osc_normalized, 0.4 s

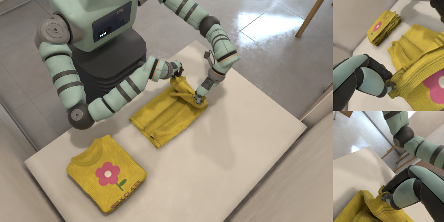R 431 64 119, 1 14 -99, 0 99 14, 0, tips 9 36 102, 16 46 104, 3 49 105. L 575 68 117, -1 4 -100, -10 99 5, 0, tips 11 -35 103, 17 -46 105, 3 -46 105. Base. Camera 861 -428 996, -33 36 -87, 69 73 4

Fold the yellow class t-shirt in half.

[-0.005, -0.283, -0.018, 0.056, 0.005, -0.002, 1.00, 0.000, 0.000, 0.000, 0.000, 0.000, 0.000, 0.000, 0.000, 0.000, -0.002, -0.281, -0.019, 0.022, -0.006, 0.026, 1.00, 0.000, 0.000, 0.000, 0.000, 0.000, 0.000, 0.000, 0.000, 0.000, 0.000, 0.000, 0.000]
